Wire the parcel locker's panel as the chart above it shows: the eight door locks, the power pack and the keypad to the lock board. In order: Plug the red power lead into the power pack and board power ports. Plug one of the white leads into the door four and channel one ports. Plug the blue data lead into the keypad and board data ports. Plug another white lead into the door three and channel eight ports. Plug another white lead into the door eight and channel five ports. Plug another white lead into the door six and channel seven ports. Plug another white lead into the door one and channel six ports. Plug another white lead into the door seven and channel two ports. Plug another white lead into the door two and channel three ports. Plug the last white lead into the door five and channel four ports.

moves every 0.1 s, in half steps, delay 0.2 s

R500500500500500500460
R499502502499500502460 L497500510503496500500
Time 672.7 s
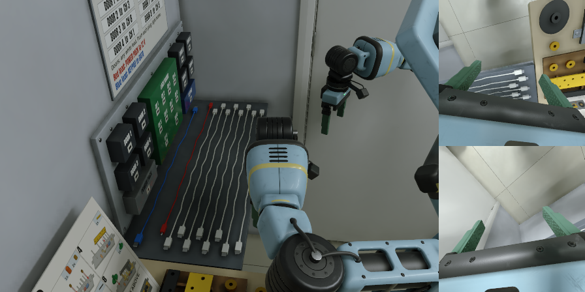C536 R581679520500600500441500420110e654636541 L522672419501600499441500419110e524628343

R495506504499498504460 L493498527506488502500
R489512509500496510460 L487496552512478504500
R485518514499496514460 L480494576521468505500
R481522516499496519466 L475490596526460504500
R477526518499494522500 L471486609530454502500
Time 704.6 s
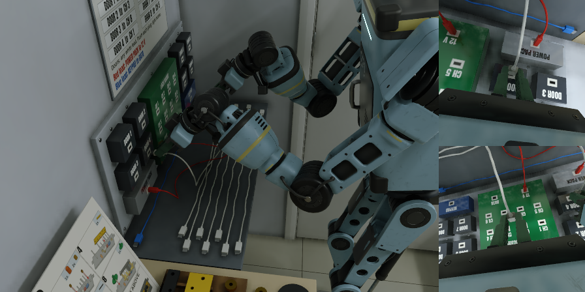C536 R485645509431571513481501402015e569661530 L451661467431571513482500402015e547660426

L478502504
L475502504
L478502504
L483502503
hold
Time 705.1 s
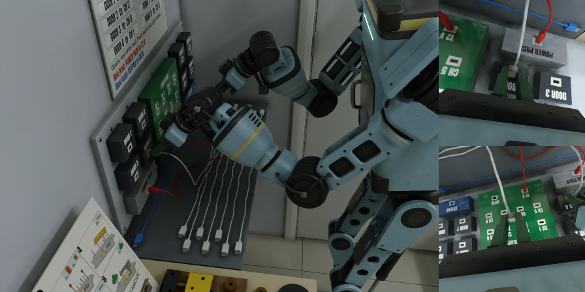C536 R485644509431571513482501402015e569661530 L448660468432572513482501402015e544657428

hold
L489502502
L494502501502500504512
L497502500
hold
hold
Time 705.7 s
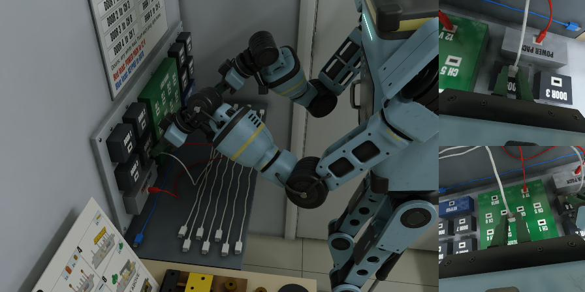C536 R485645509431571513481501402015e569661530 L448660468431571513482501402019e544658427

L503498500
L510496497
L521492495
L541490490503506500500
L560490482506512499500
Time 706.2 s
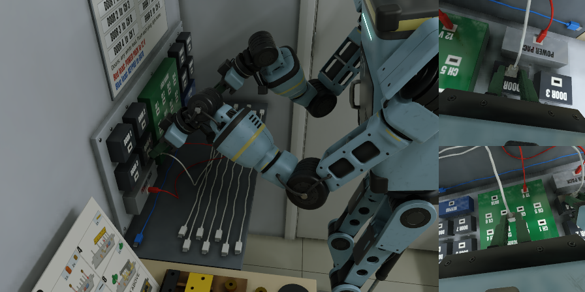C536 R485645509431571513481501402015e569661530 L448660468431571514482501402027e545658427

L571496470510518497500
R500500497 L572508461512526497473
R498500486 L559526452512528497500
R495498472 L541542443511524498500
R490498449e485486479 L518556434507520500500
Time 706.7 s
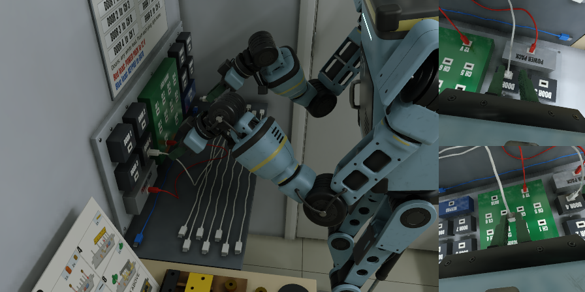C536 R485645509431571513482500402015e569661530 L464659462435570528468508405024e555666418

R486498431e471476486 L499568430503516502500
R475498432e458466500 L483576434500512503500
R460498446e458464497 L473576441498508503500
R441500472e464466492 L456570456494502508500
R427504495e469468492 L443566469492496511500
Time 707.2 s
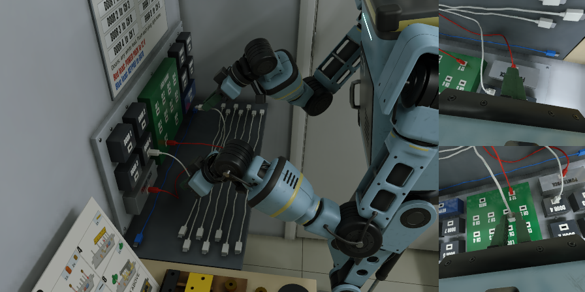C536 R481644495431571514481501402015e563656526 L468675445441568543452513413000e567670401

R425502508e470466498 L441554482491492513500
R430500511e470468501 L448542490492492511500
R449500510 L466526495495494506500
R470502508 L486512499498496503500
R486498505
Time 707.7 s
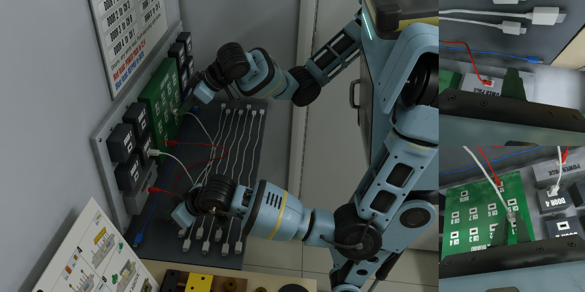C536 R463644493431572514481501402015e553646525 L454691437433565537454503411000e565669400

R496500502 L500500500
hold
hold
hold
R492500501
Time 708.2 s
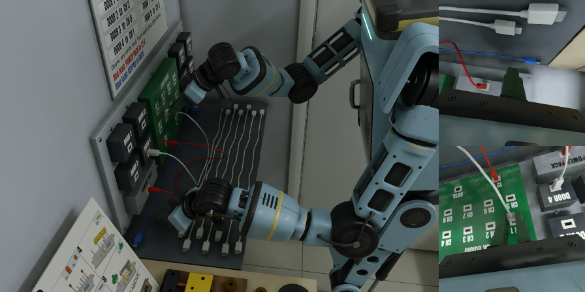C536 R459645494431571513481500402015e552644525 L452693437432564535455501411000e564669401

R483502503e487486511
R482502502e486482517
R483500503e488486513
R483500503e489488505
R480502503
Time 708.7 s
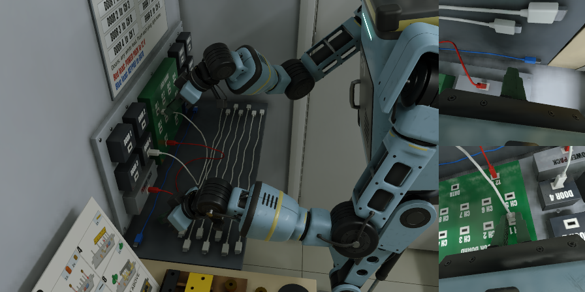C536 R456645494431571514481501402015e550642526 L452693437432564535455501411000e564669401

R475502504
R472502505
R478504504
R479502505
hold
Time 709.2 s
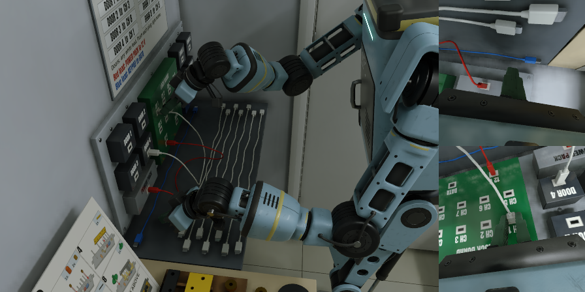C536 R453645494433573514481501402015e547639526 L453692437432564535455501411000e564669401

L494504501
R480504503
R488504503
R494504501499498504512
hold
R500502500
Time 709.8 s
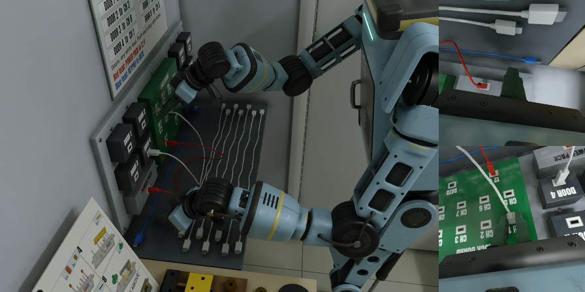C536 R453645494432572513481500402018e548639526 L453693437432564535455501411000e564669401

hold
R506498499
R510496497
R518492498
R534488500498496499500
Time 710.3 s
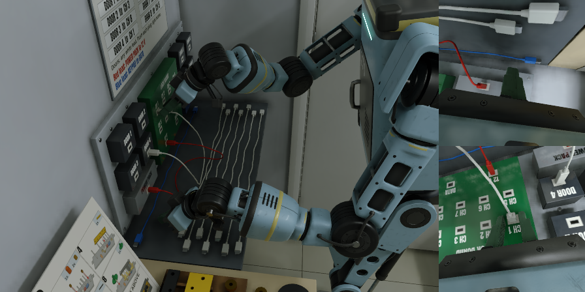C536 R453645494431572513482500402027e548640527 L452693437432564535455501411000e564669401

R548490505494492495500
R556496515487486491500
R560502523481480489500
R559506530479476488500
R557508534481474486473
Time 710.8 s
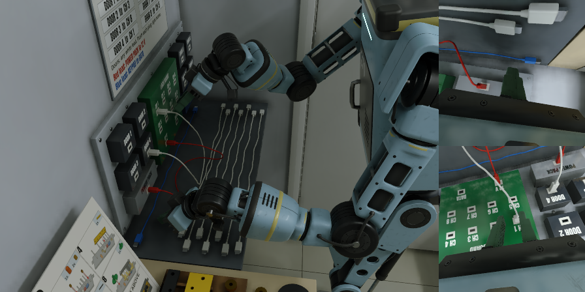C536 R465643496434575502490494401027e552646530 L452693437432564535455501411000e564669401

R555512540481476486500
R551518546481480489500
R540530561487488493500
R530540575494496495500
R521548584498502499500
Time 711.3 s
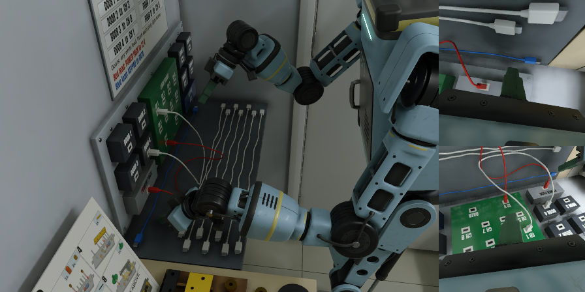C536 R480646507444579475509476403000e561655541 L452693437432564535455501411000e564669401

R516552588499506502500
R515554592500508503500
R515554592500508503500
R515552592500506503500
R515552589500506503500
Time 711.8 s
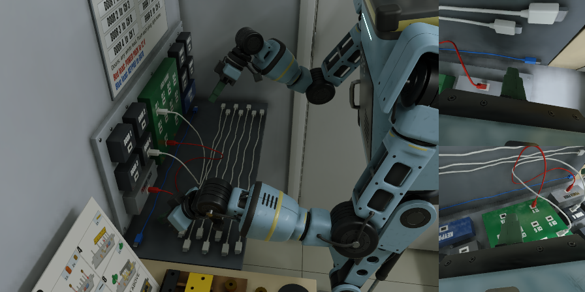C536 R485660531443578476506474403000e575663554 L452693437432564535455501411000e564669401

R515552589500508503500
R510552589502510504500
R502550583506514505500
R492548576511520505500
R483544569516526509500
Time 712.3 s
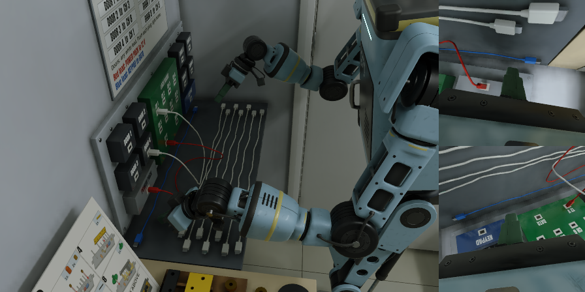C536 R489674555439577481499476403000e590667565 L452693437432564535455501411000e564669401

R476540564519528511500
R474540560520530510500
R474540560520530510500
R475538556520530510500
R478532551519528508500
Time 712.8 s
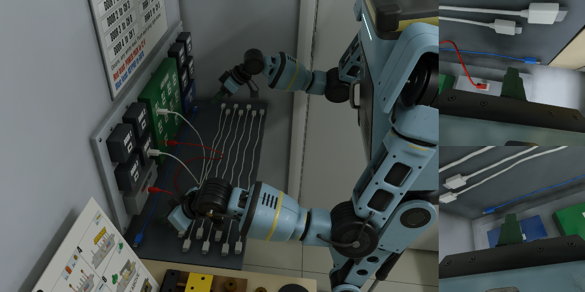C536 R483686574432572509476490403000e595669564 L452693437432564535455501411000e564669401

R484522540514520508500
R489514526508514506500
R495508511505508504500
hold
R500500500
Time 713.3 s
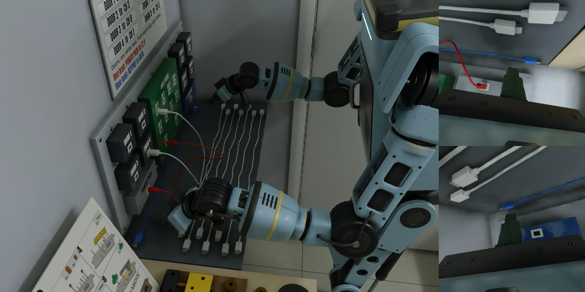C536 R479693585431566531458499409000e593670559 L452693437432564535455501411000e564669401

hold
R497500500 L499502502
R486504502 L488504503
R472508505 L472508505
R451516509 L450516508
R435522512 L435522512
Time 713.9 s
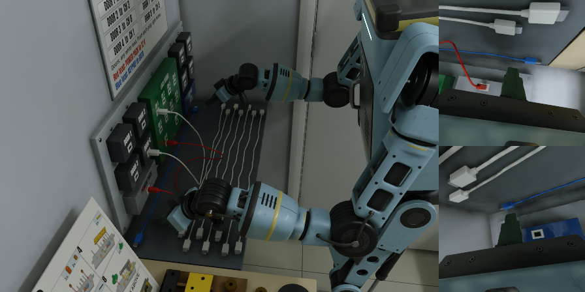C536 R478693585431565532458500409000e592669558 L451693437432564535455501411000e563669401

R433524511 L432524513
R443522508 L440522511
R459516505 L460516508
R475512504 L478512504
R487518501 L487518501
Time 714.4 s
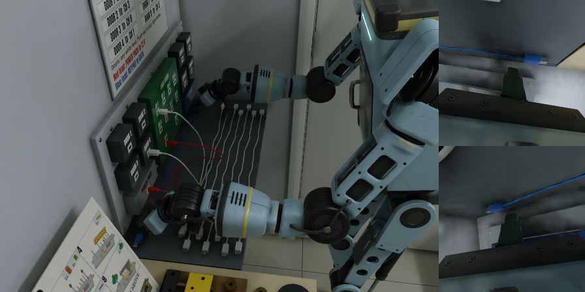C536 R462699588431565532458500409000e577663558 L435699440432565535455501411000e548662406

R493524500 L493524500
R503520500 L501520498
R511510498 L511510498
R520504497 L520504497
R527502497 L526500494
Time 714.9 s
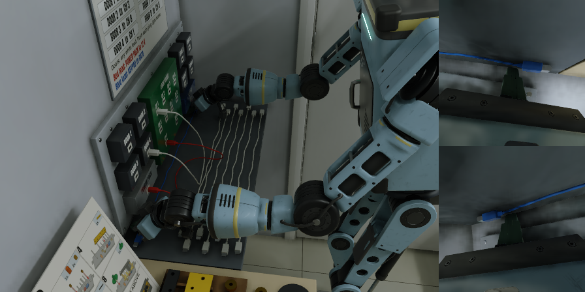C536 R459704588431565532458500409000e572661557 L432704441432564535455501411000e545659408

R535498496 L537502492
R545502493 L546500491
R547504492 L551502490
R547504492 L551502490
R549504493 L551502490
